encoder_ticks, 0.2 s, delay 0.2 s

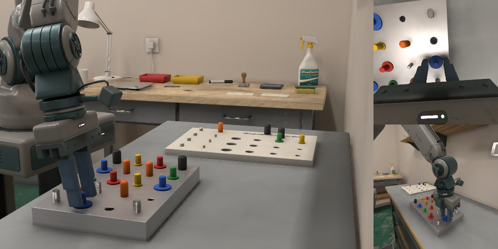R joints 21 36 -25 105 36 40 -78, 480 -321 49, 18 2 -98, 15 -99 1, 31. Torso joints 514. Camera 941 -878 315, -44 87 -22, 89 45 0
2292,2461,1763,3246,2462,2498,1161,31,514

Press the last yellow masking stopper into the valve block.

2280,2441,1749,3241,2443,2521,1182,31,514
